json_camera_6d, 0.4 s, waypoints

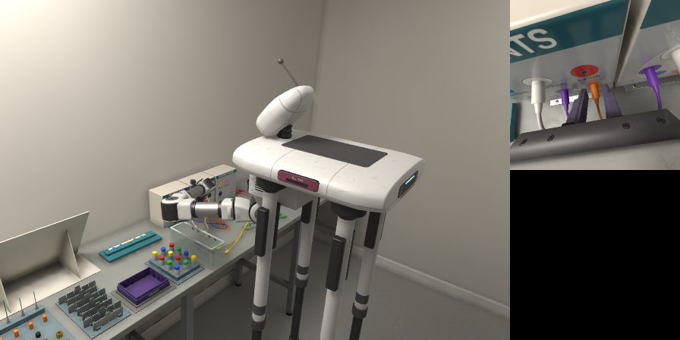R -359 205 1943, -54 56 62, 61 -24 75, 26. Base. Camera 966, 6 -93 -35
{"arm": {"position": [-0.359, 0.205, 1.943], "rotation": [-0.575, -0.791, 0.211, 0.612, -0.244, 0.752], "gripper": 0.026}, "base": [0.000, 0.000, 0.000]}

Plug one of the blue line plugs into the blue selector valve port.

{"arm": {"position": [-0.314, 0.187, 1.908], "rotation": [-0.662, -0.739, 0.127, 0.477, -0.284, 0.832], "gripper": 0.029}, "base": [0.000, 0.000, 0.000]}
